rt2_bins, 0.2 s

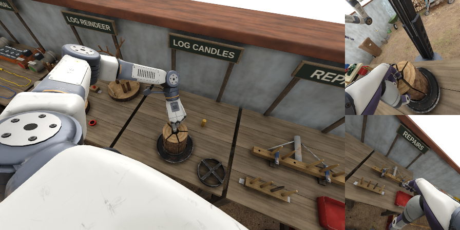R 356 -353 1130, 0 0 -100, 100 0 0, 96, tips 15 -12 123, 21 106 124, 4 106 125, -13 107 122, -28 104 102. L 432 265 957, -1 -1 -100, 62 79 -1, 25, tips 15 -20 124, 15 -73 125, 6 -45 63, -10 -42 56, -22 -41 51. Base. Head 35 55. Camera 109 41 1602, 47 33 -82, 57 -82 0

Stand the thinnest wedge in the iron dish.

0 128 128 128 128 128 128 0 128 128 128 128 128 128 128 128 128 128 128 128 128 128 128 129 128 125 128 128 128 230 128 128 128 128 128 128 128 128 128 128 128 128 128 128 128 128 128 128 128 128
